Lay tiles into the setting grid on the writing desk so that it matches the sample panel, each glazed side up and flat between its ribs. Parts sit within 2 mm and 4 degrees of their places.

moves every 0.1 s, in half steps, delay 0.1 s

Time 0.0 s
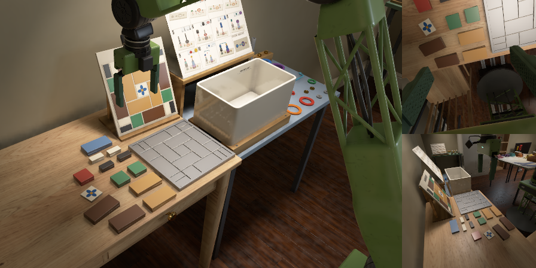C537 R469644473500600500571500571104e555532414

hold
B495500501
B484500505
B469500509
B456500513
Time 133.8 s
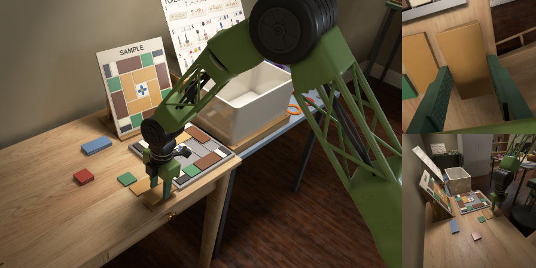C537 R488714454500600500573500432045e545558414

R503488575500434500500
R503494583500428500500
R504498584500428500500
R503498583500430500500
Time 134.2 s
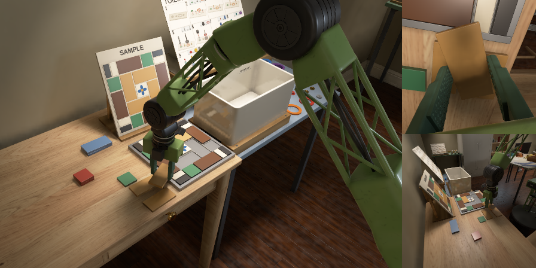C537 R488711469500600500596499471045e548561421

R503500583501430502500
R503504583501428502500
R504504584500428500500
R503510583500428500500
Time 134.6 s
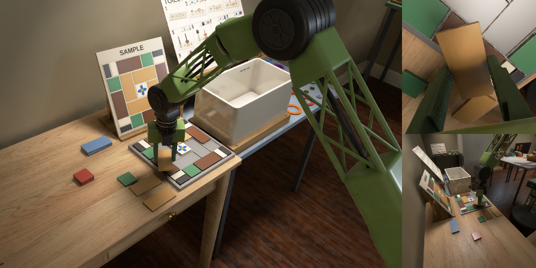C537 R489711487500600500597500524045e549566431

R503518580501428502500
R502520561501446502500
R503518534500470500500
R501510512
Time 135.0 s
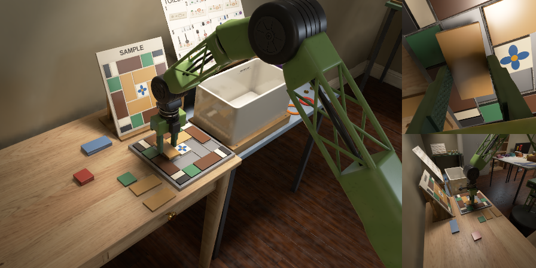C537 R490714503500600499575500567045e550574441

hold
hold
R500498500500498500500
hold
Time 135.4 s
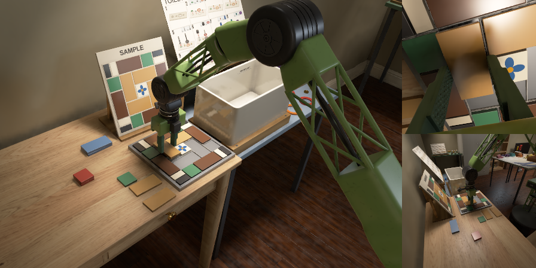C537 R490715504500600500571500570045e549575443

R500500500
hold
R500508500
R501514502501502502500
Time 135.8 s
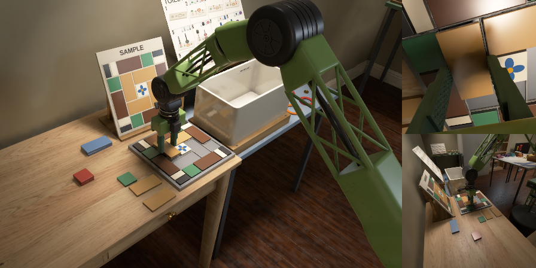C537 R490715504500600500571500571045e549575443

R501514502
R500508500500500500500
hold
hold
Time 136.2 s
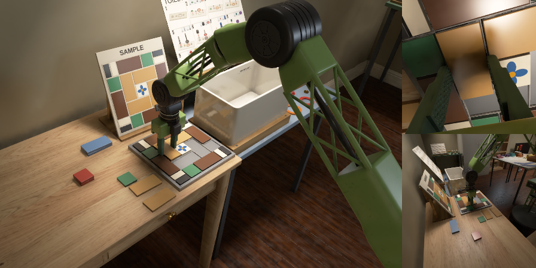C537 R490718505500600500571500570045e549577443

hold
R500500500500500500510
R500500500500500500503
R500492500
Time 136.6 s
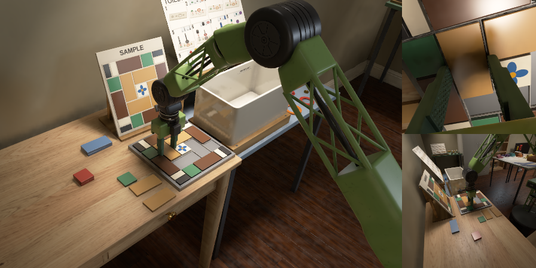C537 R490718504500600500571500571050e549577443

R500480500
R494472492
R482476476
R460488455
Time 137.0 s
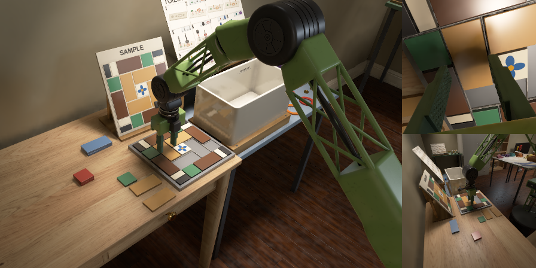C537 R489714503500600500571500570048e550575442

R438492429500502500500
R424496412
R418500406500502500500
R421508411
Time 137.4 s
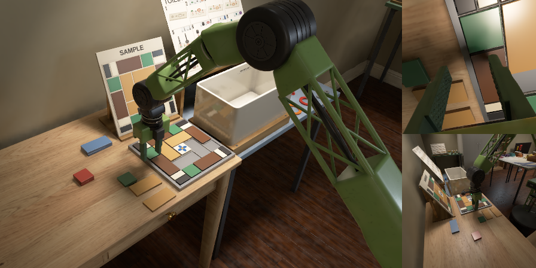C537 R475712487500600500572500570048e543573433

R431518419500502500500
R446522438
R466522460
R483518482
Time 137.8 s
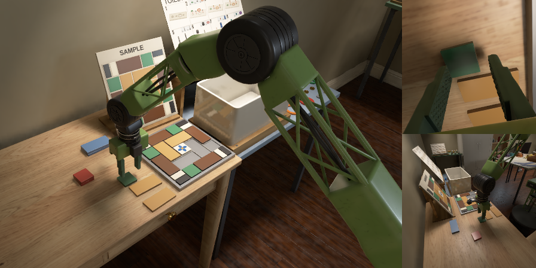C537 R462716472500600500572500569048e533575423

hold
R499502498
hold
hold
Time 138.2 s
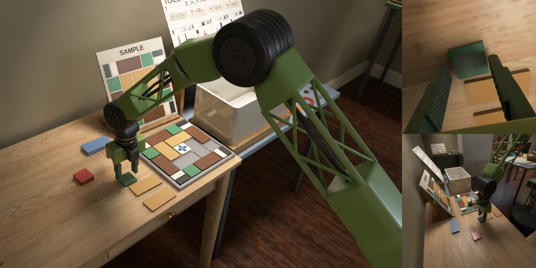C537 R461718471500600500573500569048e531577422

R501512502500500500504
R501522502
R500524500500498500500
R500514500
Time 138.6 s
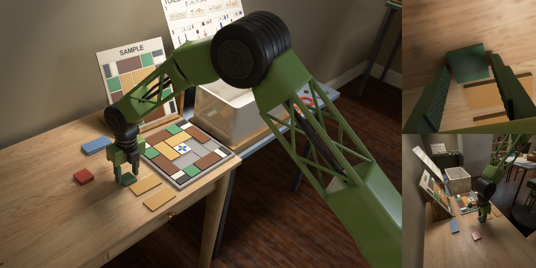C537 R461721471500600500572500569052e530578423

R500506500
hold
hold
R500500500500500500483
hold
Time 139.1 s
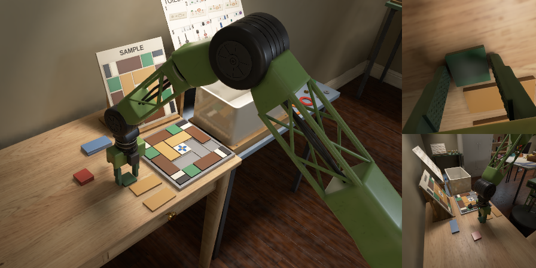C537 R461722471500600500572500569052e530579423

hold
hold
R500498500
R500482500
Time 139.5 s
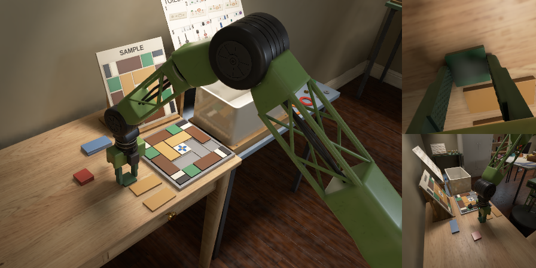C537 R461722471500600500572500569045e530579423

R504464502
R518452512
R537454526
R566466545
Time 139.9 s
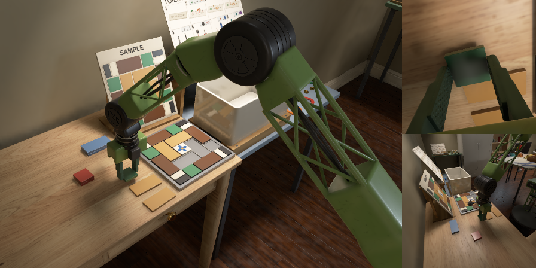C537 R462716472500600500572500570045e533575423

R589480561
R599490568
R602498569
R602498569499498498500
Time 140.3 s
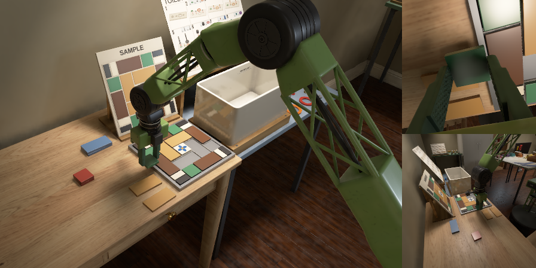C537 R479711484499600500572500569045e544569429

R599500568
R599502568
R602500569
R602500569
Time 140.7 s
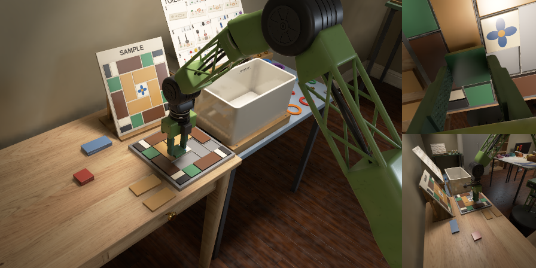C537 R501711498500600499571501570045e557566439

R600504566
R591512560
R576518552
R551520536502498499500
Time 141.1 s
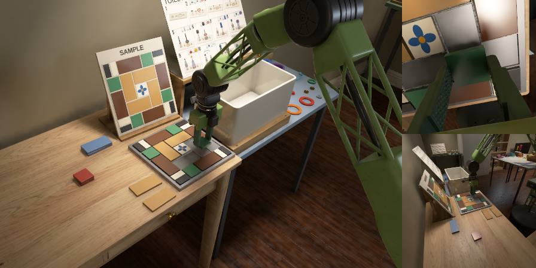C537 R522712513500600499571501570045e569566448

R528518520
R510510508
hold
R500500500
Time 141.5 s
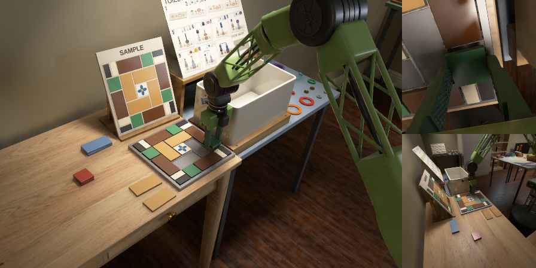C537 R529715518500600500571500571045e572568452

hold
R500502500
R499510498
R501518497
R500518500
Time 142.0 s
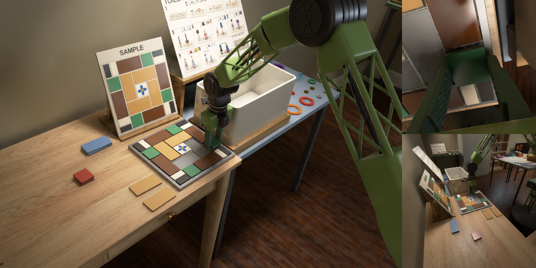C537 R529716518500600500571500571045e572568453

R500512500501500502500
R500506500
hold
hold
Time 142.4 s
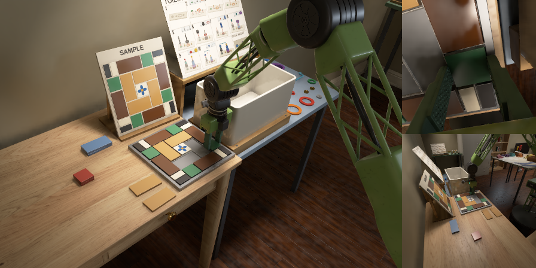C537 R529719518500600500571500571045e572569454

R500502500500500500510
R500502500500500500505
hold
hold
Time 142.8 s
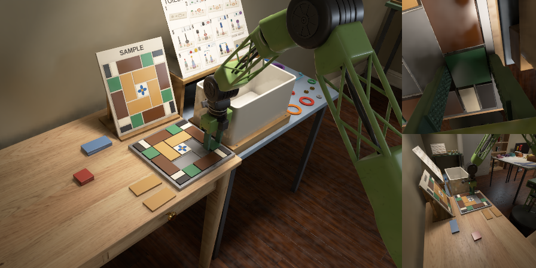C537 R529719518500600500571500571052e572569454

R500492500
R500476500
R494468492500494500500
R483472475500484500500
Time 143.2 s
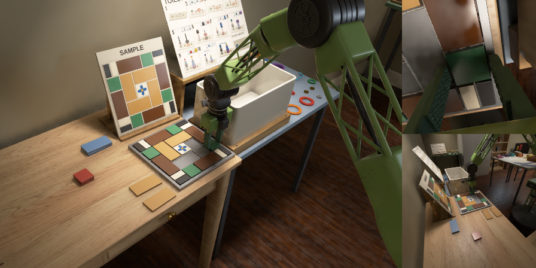C537 R529717518500600500571500571050e572568453

R468482449500468500500
R451488424500450500500
R441494409500438500500
R440498403500434500500
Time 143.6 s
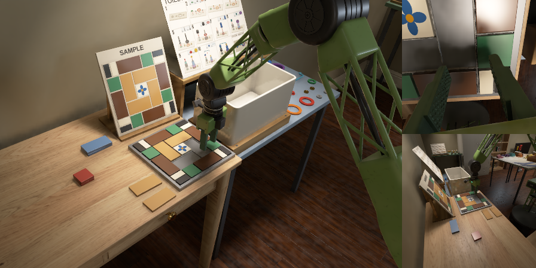C537 R523712508500600500553500585050e569563445

R441500405500434500500
R439498406500436500500
R438500404497436499500
R438500404497436499500
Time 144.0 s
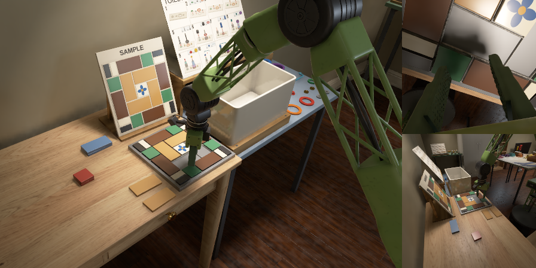C537 R510712487500600501506499600050e560560433

R440502403500436500500
R440504403500436500500
R441508409498440501500
R448518419498446501500
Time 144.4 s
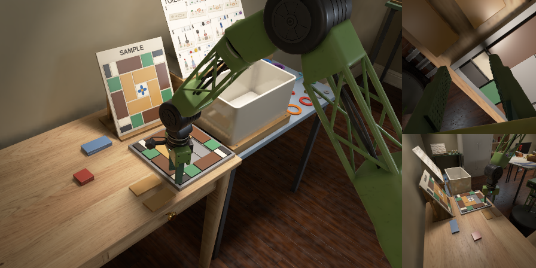C537 R497713466500600500459500591050e551558421

R460522437500458500500
R475522463500474500500
R489516483498488501500
hold
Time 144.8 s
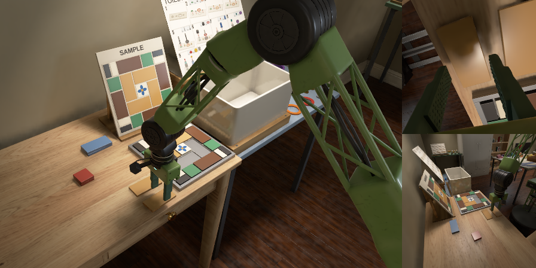C537 R488717453500600500432500574050e544560414

R499502498500500500500
hold
R500500500
R502506499500496500503
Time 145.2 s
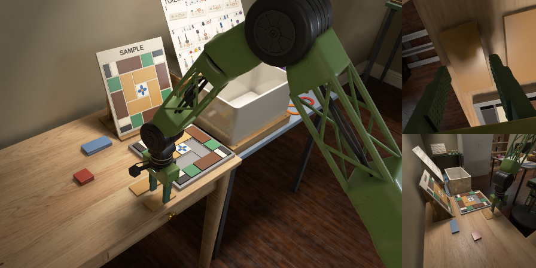C537 R488718452500600500431500572050e543560414

R503516501500492500500
R501522502500492500500
R501516502
R500510500
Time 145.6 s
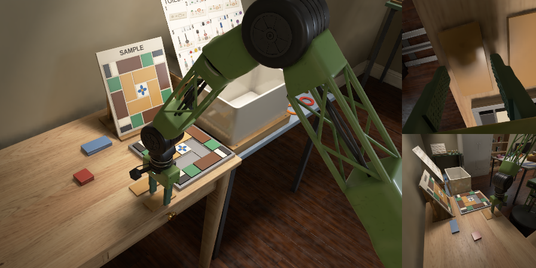C537 R488721452500600500428500569053e542562415

hold
hold
hold
R500500500500500500483
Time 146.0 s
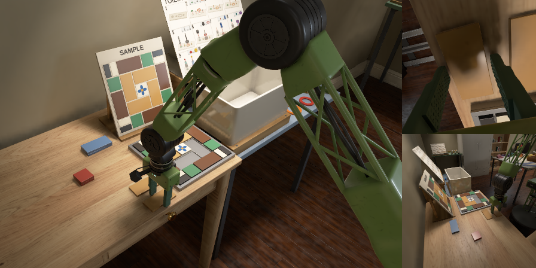C537 R488722452500600500428500569053e541563416

hold
hold
hold
R500496500
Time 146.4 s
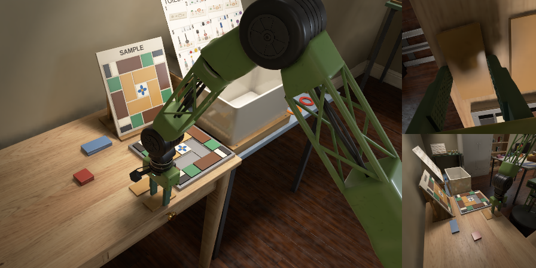C537 R488722452500600500428500569046e541563416

R502480499
R502464503
R510454522
R520456547
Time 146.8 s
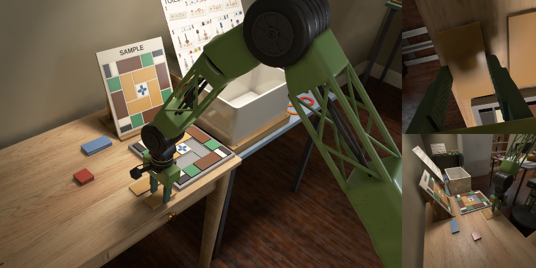C537 R489718452500600500428500569045e543560414

R535468580
R547480606500502500500
R554494620
R553502618500502500500
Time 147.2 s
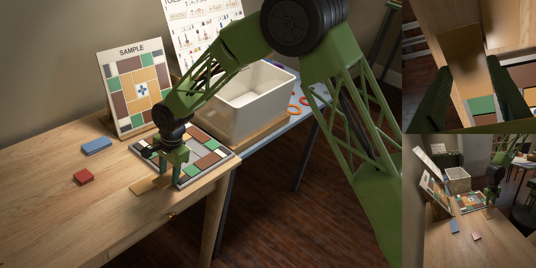C537 R495711468500600500428500570045e551558422

R546512609
R541518593502502499500
R528518563
R516518535
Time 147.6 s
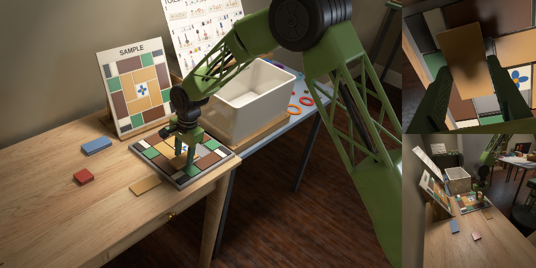C537 R505713491500600499429501570045e558563436

R505510511
hold
hold
R500508500
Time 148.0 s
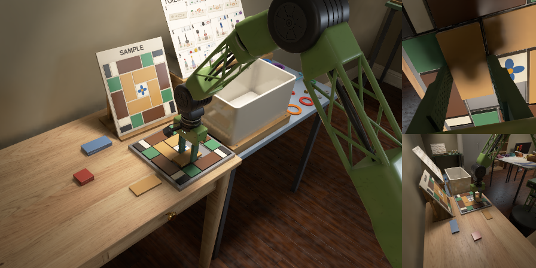C537 R507715496500600500429500571045e558565439

R498514501
R498514501
R500508500
hold
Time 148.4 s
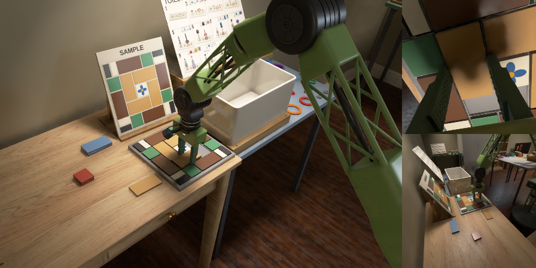C537 R507718496500600500429500571045e558567440

hold
hold
R500500500500500500510
R500500500500500500503
R500492500
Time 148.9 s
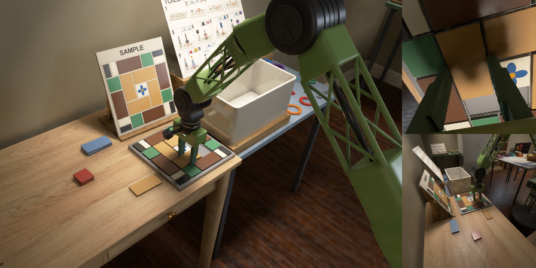C537 R507718496500600500429500571047e557567440

R500478500
R493472493
R478478478
R454488456
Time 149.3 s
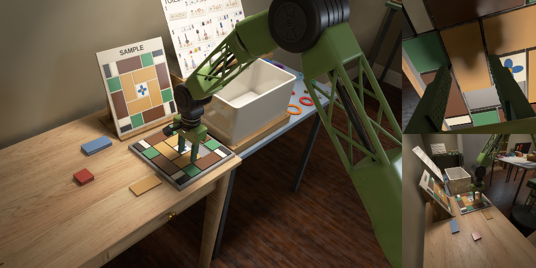C537 R507714495500600500429500571048e558565438

R429492434
R416496422
R414502418
R419510422
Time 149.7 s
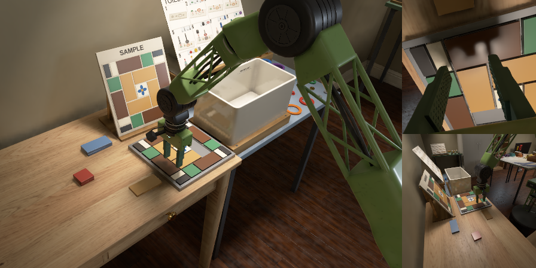C537 R493712483501600500429500571049e551564430

R426518429
R444522446
R466522467
R486516486
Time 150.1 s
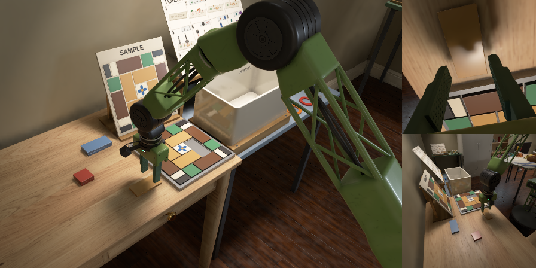C537 R478715468501600500429500571049e540567421

R494508494
hold
hold
hold
R501512502499504503504
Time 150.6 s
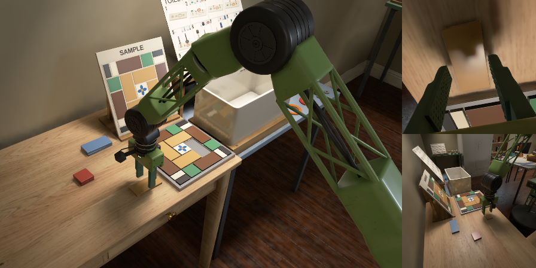C537 R476718466501600500429500571049e538568421

R501522502499508503500
R503522501500508500500
R500512500
R500506500500500500500
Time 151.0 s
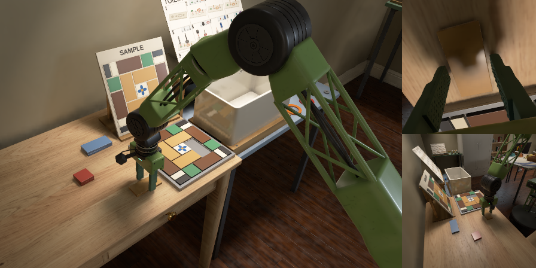C537 R476721466500600500432500574053e537570422

hold
hold
hold
R500500500500500500483
hold
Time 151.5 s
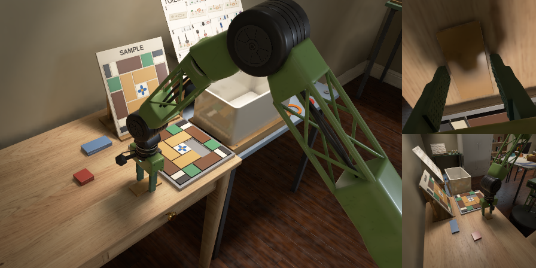C537 R476722466500600500432500574053e537570422

hold
hold
hold
hold
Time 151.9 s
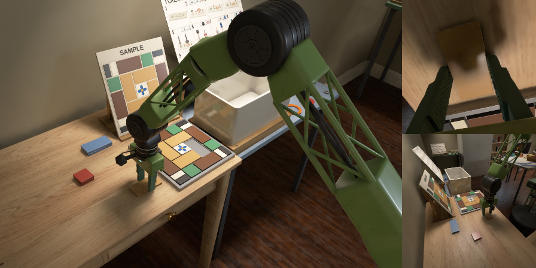C537 R476722466500600500432500574045e537570422

R500490500
R500472500
R507458510500508500500
R522454526500524500500
R545462552500548500500
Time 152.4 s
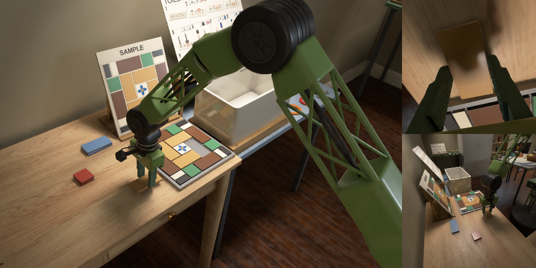C537 R477717467500600500434500575045e539568421

R567472578500574500500
R582486597499588498500
R587494601499592498500
R586500599500592500500
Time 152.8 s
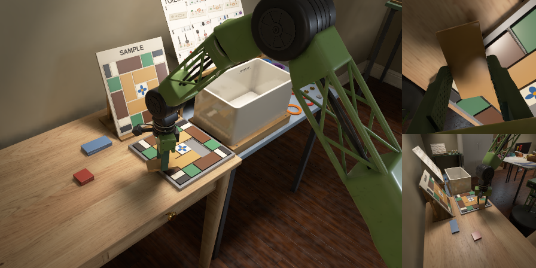C537 R490711482500600500478500598045e550564429

R586502599502594499500
R581508595502588499500
R572516586500578500500
R556518566500560500500
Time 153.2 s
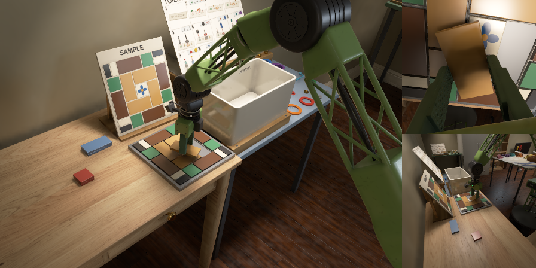C537 R508711503500600500545500589045e561566442

R536518539499538498500
R516514516502518499500
R504506507502506499500
hold
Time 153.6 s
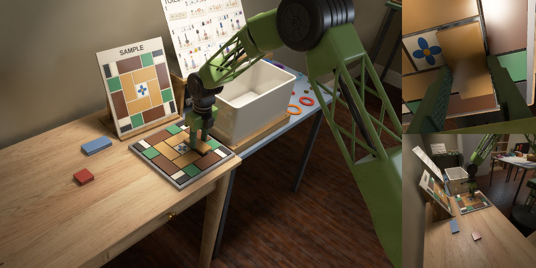C537 R516715513500600500570500571045e565569449

hold
hold
R499506498
R499514498501500502500
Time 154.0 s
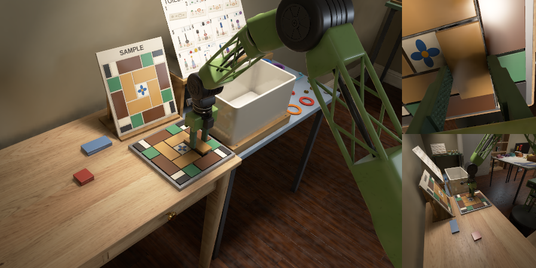C537 R517715513500600500571500571045e565569449

R500514500
R500508500
R500504500
hold
